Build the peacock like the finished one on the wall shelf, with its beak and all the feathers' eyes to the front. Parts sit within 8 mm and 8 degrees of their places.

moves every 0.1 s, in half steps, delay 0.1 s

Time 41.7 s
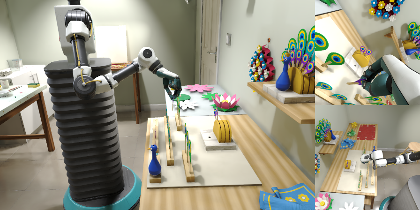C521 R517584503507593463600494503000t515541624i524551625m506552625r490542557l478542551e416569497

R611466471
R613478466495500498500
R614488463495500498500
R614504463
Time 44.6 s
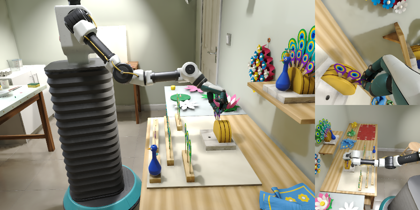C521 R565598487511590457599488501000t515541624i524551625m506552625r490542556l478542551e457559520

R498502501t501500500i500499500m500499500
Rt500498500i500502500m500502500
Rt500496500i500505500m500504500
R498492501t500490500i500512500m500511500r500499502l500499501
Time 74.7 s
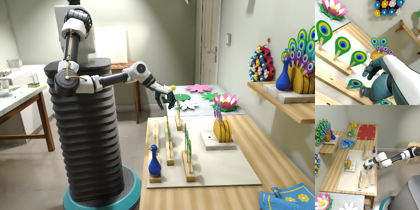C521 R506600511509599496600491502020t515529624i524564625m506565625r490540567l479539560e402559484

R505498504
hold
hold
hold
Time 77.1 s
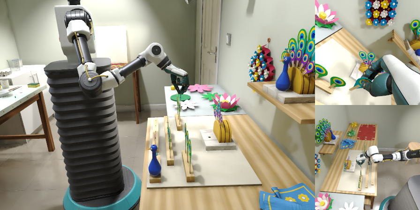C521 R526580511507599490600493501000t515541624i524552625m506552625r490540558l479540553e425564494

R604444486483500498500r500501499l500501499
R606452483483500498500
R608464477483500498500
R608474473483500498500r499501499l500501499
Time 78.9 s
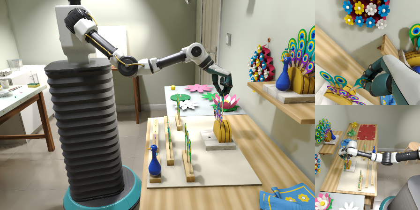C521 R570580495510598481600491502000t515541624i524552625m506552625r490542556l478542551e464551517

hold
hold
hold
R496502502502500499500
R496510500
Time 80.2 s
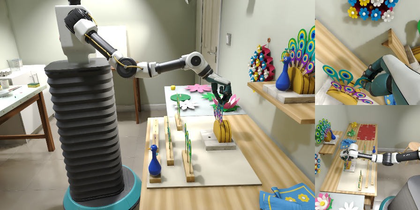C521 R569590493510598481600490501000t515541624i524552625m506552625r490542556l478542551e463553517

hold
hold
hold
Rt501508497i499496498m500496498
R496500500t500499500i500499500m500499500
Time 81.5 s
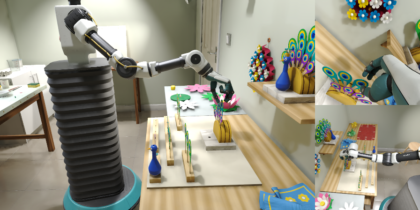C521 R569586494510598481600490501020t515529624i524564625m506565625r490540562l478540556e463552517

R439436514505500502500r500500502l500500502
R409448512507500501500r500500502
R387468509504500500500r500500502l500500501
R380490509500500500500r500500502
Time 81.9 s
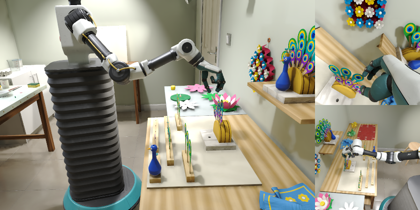C521 R557575496510598485600490501020t515529624i524565625m506565625r490540564l478539559e455556509

R379510510496498502500
R381524510494498501500r500500501
R383536509492498502500
R388546507
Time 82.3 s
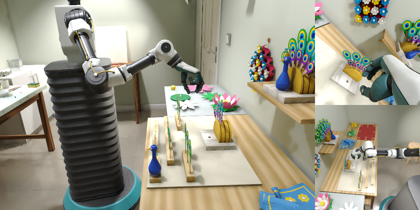C521 R534578497510598481599490502020t515529624i524565625m506565625r490540566l478539559e433559492

R395556503
R402566499
R417570496504500503500
R436568495
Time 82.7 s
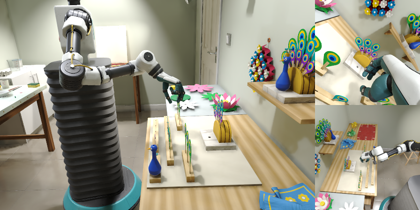C521 R513589497510597480600490502020t515529624i524565625m506565625r490540566l478539559e412549475

R461556495504498503500
R482542496
R496520500
R501508502
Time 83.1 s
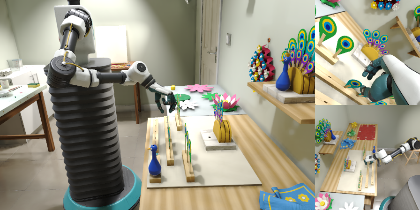C521 R506600496509598482600491503020t515529624i524565625m506565625r490540566l478539559e404544472

hold
hold
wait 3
R505498504
hold
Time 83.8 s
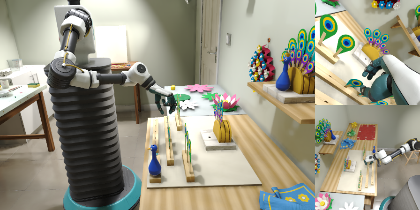C521 R506600496509598482600492503020t515529624i524565625m506565625r490540566l478539559e404546473

hold
hold
R504520500500502500500t500503500i500497500m500496500
R509542500501504502500t500505500i500495500m500495500
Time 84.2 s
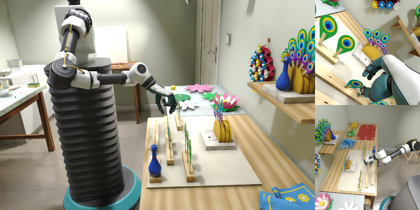C521 R506600496509598482600492503020t515529624i524565625m506565625r490540566l478539559e404547474

R507550501m500495500
R505538502t500504500i500495500m500495500
R503520501t500504500i500495500m500495500
Rt500504500i500495500m500495500
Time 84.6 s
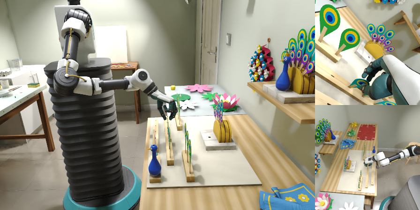C521 R508609496508598483600493501010t515534624i524559625m506559625r490540566l478539559e402558482

R501498502t500504500i499495500m500495500
Rt500504500i499495500m500495500
R501496502t500505500i500495500
R501490502t500503499i500498499m500498499
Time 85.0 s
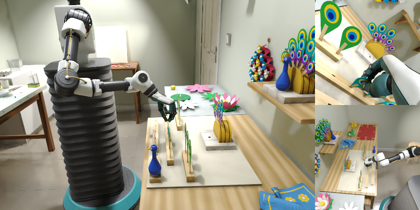C521 R508610496508598483600492501000t515539625i524553626m506553626r490540566l478539559e402559483

R499472503t501509496i499496498m499496497r500500499l501500499
R502450504t502515494i498494497m499493496r500500497l501500497
R514432506t502517493i498493497m499492496
R532424506504500500500i498492497r500500497
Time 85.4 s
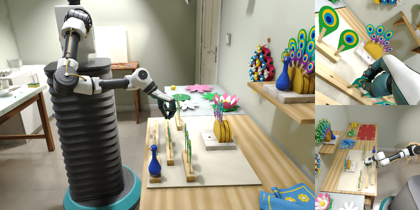C521 R508605496508598483600492501000t515540624i524552625m506552625r490540565l479539558e403555479

R556414504507500501500r500500497l500500498
R572410500509500500500l501500498
R587406497509500500500r500500497l500501498
R589410494509500500500r500501497l500501498
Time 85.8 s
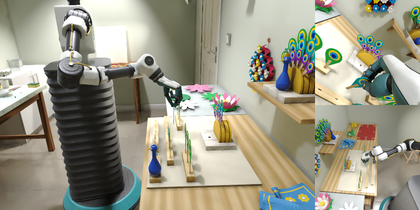C521 R519587496508599487600492501000t515540624i524552625m506552625r490540561l479540555e418545474

R594416489506500499500
R596422481505500497500r500501498l500501498
R601432474
R603440464
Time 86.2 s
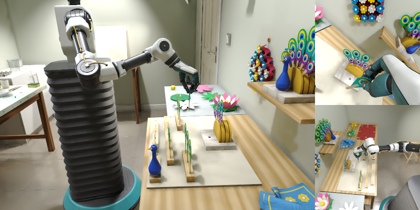C521 R535574494508599492600492500000t515540624i524552625m506552625r490541558l479541553e431550481

R606454456502500499500r500501499l500501499
R605468450504500498500
R593492449505500497500
R578510450510502497500r499501499
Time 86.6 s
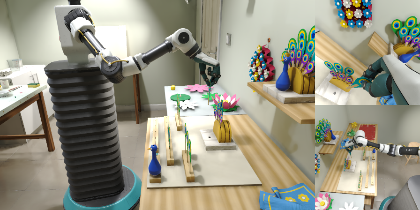C521 R556565485508600494600492501000t515540624i524552625m506552625r490542557l478542551e454547496

R557534459512502496500
R536558474513502495500
R519570488510502497500
R505558497
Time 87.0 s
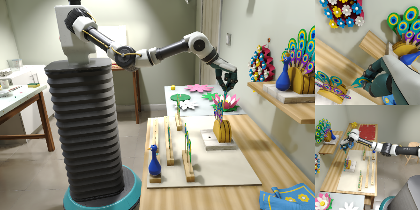C521 R569571478509600503600491500000t515540624i524552625m506552625r490542556l478542551e466538503

R499534503
R495514503499500498500
hold
hold
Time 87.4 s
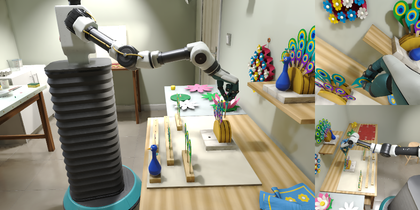C521 R570580478510599505600490499000t515540624i524552625m506552625r490542556l478542551e467538505

hold
R496496502
hold
R495494503
R492494502
hold
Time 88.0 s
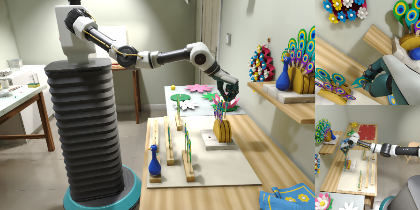C521 R570580477510599505599490499000t515540624i524552625m506552625r490542556l478542551e467539505

hold
hold
R496500505502498499500
R497508506504494498500
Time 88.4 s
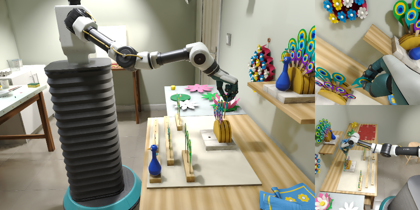C521 R570580477510599505599490500000t515540624i524552625m506552625r490542556l478542551e466539504

R495518507
R495524507
R496528509
R496528509
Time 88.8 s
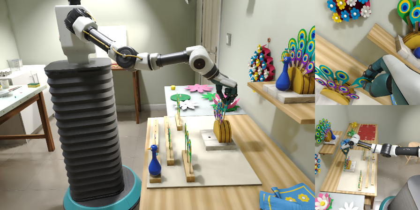C521 R569584478511599507599489502000t515540624i524552625m506552625r490542556l478542551e466540504

R496528509
R496526509
R497516506
Rt501515494i497491496
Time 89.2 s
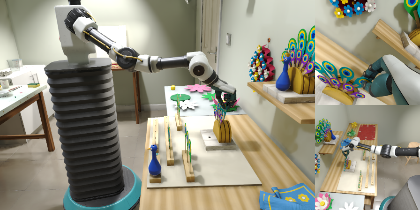C521 R570591480511599507599489502000t515540624i524552625m506552625r490542556l478542551e467541506

hold
hold
R495498503t501508497i500496498m500496498
Rt501500500i501500500m500501500
Rt500498500i501503500m500502500
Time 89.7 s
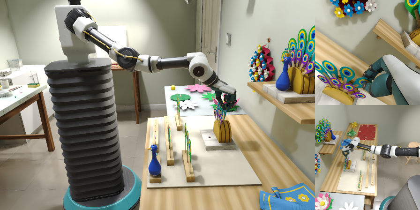C521 R570591480511599507599489502000t515540624i523552625m506551625r490542556l478542551e467541506

Rt500496500i500504500m500504500
R496496502t500490500i500511501m500512500r500499502l500499501
R498486501i500511500r501497503l501497503
R496470497t500494500r500499506l500499503
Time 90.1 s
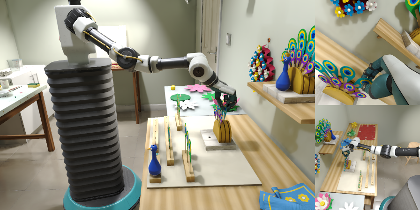C521 R569591480511599507599489502006t515535624i524557625m506557625r490542556l478542551e467541506

R495454496i500503500m500502500r500499504l501499505
R490440498502500499500r500500503l501499504
R487432509504500500500r500500502l501499504
R474430532512500501500r500500502
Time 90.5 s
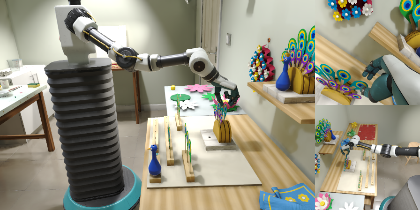C521 R569584479511599507599489502020t515529624i524565626m506564625r490540562l479540557e466540504

R462434561517500502500r500500502l500500502
R446450582520500503500r500500502
R440468592519500501500r500500502
R435488595519500501500
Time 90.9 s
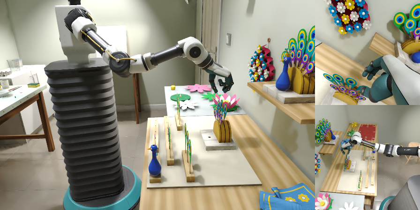C521 R563572489510598516599490500020t515529624i524565626m506564625r490540565l479539559e458545498

R431500597517500502500
R430514595514500502500
R431522593513500500500
R430528591512498501500
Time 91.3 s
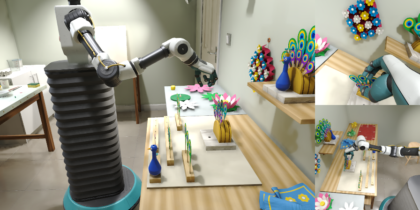C521 R549573510510596527599490499020t515529624i524565626m506564625r490540566l479539560e442555493

R429532589513498502500
R430534586513500502500
R432536585514500502500
R435536586514500502500
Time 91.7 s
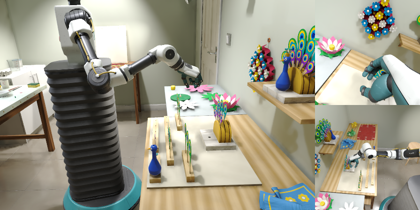C521 R537579525509594534600491498020t515529624i524565626m506564625r490540566l479539560e433561495

R436540585514500502500
R445544581512500501500
R458546570510500502500
R474540550
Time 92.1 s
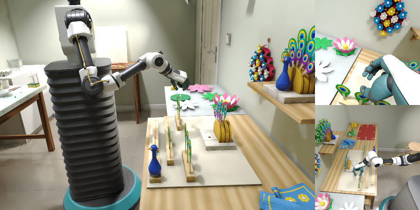C521 R525587541509590542600491497020t515529624i524565626m506564625r490540566l479539560e422572505

R489530531503498501500
R498516513
hold
R499498503
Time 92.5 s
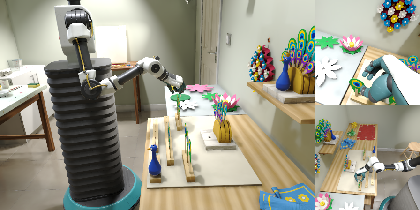C521 R522593548508589545600492497020t515529624i524565626m506564625r490540566l479539560e418576514

hold
hold
R505514518501502502500t500504500i500494500m500495500
R510532531
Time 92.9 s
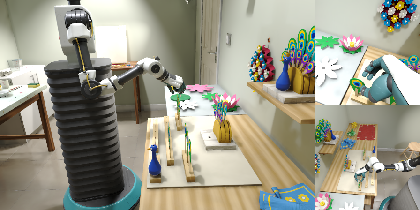C521 R522593549508589545600492498020t515529624i524565626m506564625r490540566l479539560e418576514

R509540534i500494500m500495500
R505530527t500503501i500494500m500495500
R501516515t500503501i500494500m500495500
Rt500504500i500493499m500495500
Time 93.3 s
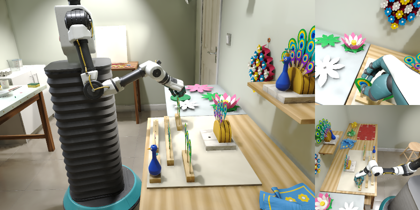C521 R523600554508589545600493497010t515533624i524557626m506558625r490540566l479539560e418579523

Rt500506500m500495500
Rt500506500m500495500
Rt500506500
R499492503t501506497i499497499m500498498l500500499
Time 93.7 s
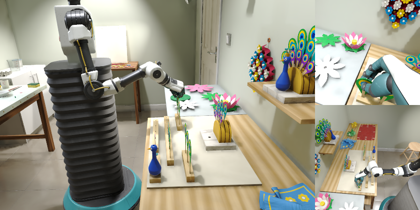C521 R523601554508589545600493497000t515538625i524552625m506552626r490540566l479539560e418579524

R499472503t501512495i498494498m500495497r500500497l500500497
R502448504498500501500t502517492i497491496m499493495l501500497
R510428506491500500500t502516494r500500497
R524422512479500500500t502516494i498491497m499492496r500500497l501501498
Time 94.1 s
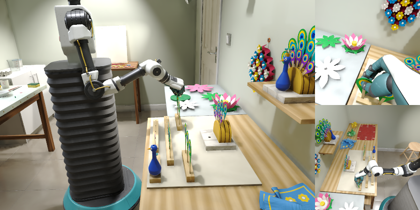C521 R524596554508589545600493497000t515540624i524551625m506552625r490540564l479539557e419579524

R551428516468500499500l501500498
R575438517462500500500r500500497l500500498
R592458515459500499500r500500497l500500498
R594478512457500500500
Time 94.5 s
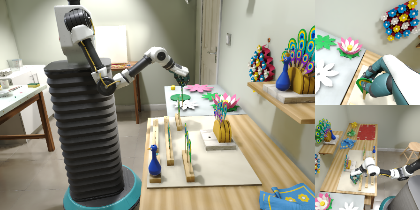C521 R532583556508596528600492498000t515539624i524550625m506551625r490540561l479540555e434576538

R591500506457500500500r500501497l500501498
R590512503458500497500
R582526498458500497500
R575532492458500497500r500501499l500501499
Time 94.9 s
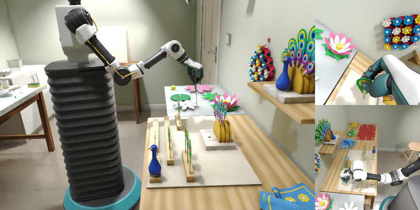C521 R553583556508600497600492501000t515539624i524550625m506551625r490541557l479541552e453565554

R569540484456498498500
R561542479458498497500
R552546470457500495500r499501499
R544546463459500495500
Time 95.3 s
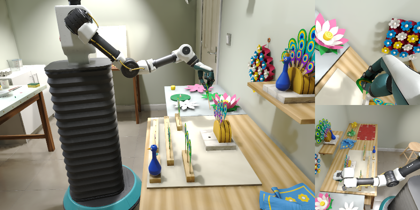C521 R565589552508596472600493503000t515539624i524550625m506551625r490541557l478541551e460558557

R532542458462500497500
R522536457465500498500
R511528465474498498500
R503518476483498498500
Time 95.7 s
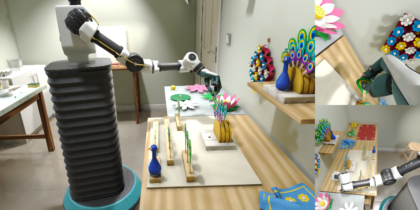C521 R573597543509585448600493505000t515539624i524550625m506551625r490542556l478542551e466552557

R500506487
hold
hold
hold
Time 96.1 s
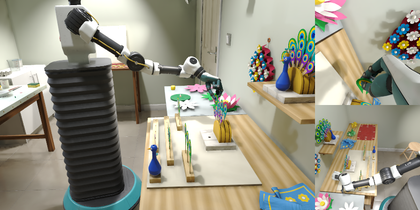C521 R574600540510581442600493506000t515539624i524550625m506551625r490542556l478542551e467551556

R498496501501504497500
R498496501504508495500i497491496m500494497r500501500
R498496501505508493500
R496496502504506495500
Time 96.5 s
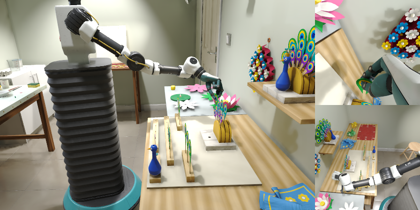C521 R574600540509582443600491503000t515539624i524549625m506551625r490542556l478542551e467550556

R496498500503504496500
hold
hold
hold
